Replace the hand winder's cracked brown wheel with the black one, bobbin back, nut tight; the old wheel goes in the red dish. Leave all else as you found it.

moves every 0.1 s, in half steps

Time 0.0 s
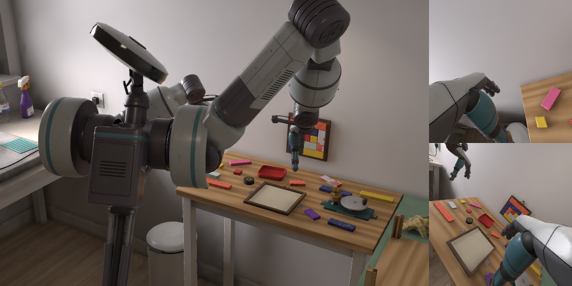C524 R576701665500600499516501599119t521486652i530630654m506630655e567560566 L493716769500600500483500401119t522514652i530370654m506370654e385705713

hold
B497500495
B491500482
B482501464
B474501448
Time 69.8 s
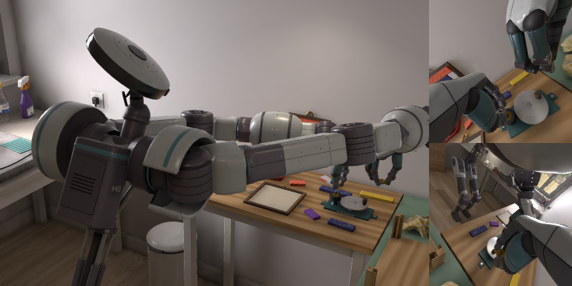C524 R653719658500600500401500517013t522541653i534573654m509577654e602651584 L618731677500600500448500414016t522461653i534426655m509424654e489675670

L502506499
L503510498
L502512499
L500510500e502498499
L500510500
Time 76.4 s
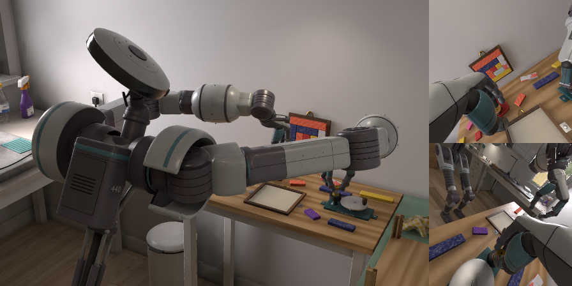C524 R619735675500600500401500517013t522541653i534573655m509577654e604652578 L567713708500600500448500414035t522469654i533414655m509414655e439666708

R500510500
R500510500
R500510500
R500508500
hold
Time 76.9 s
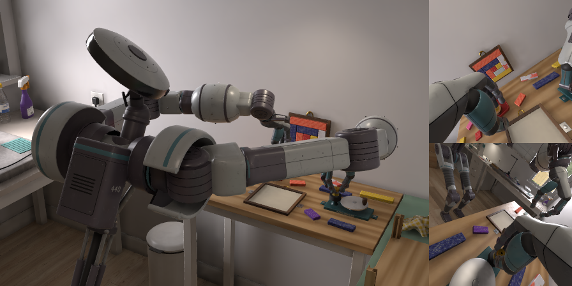C524 R619737676500600500401500517013t522541653i534573654m509577654e604653579 L566713708500600500448500414035t522469654i533414655m509414655e439666708

R500500500
hold
hold
hold
hold
hold
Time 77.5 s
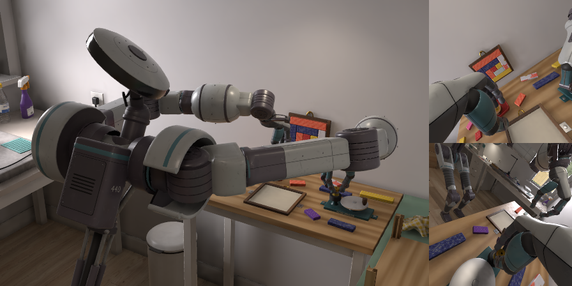C524 R619737676500600500401500517013t522541653i534573654m509577654e604653578 L567713708500600500448500414035t522469654i533414655m509414655e439666708

R500502500500520500500
R499502498500542500500
R499502498500568500500
R499502498500586500500
R499502498503596500500
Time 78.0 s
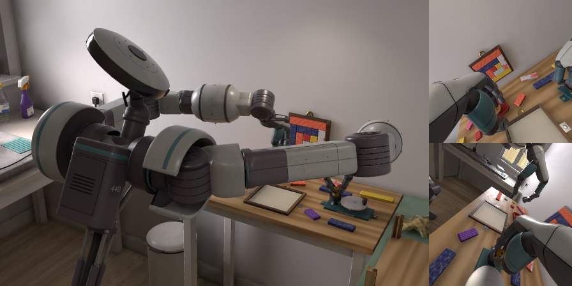C524 R618737675501600499423501564013t521541653i534572654m509577654e607650565 L567713708500600500448500414035t522469654i533414655m509414655e439666708

R499502498503596500500
R499502498503584500500
R500504500503572500500
R500504500503566500500
R500502500503556500500t501516495m499489496
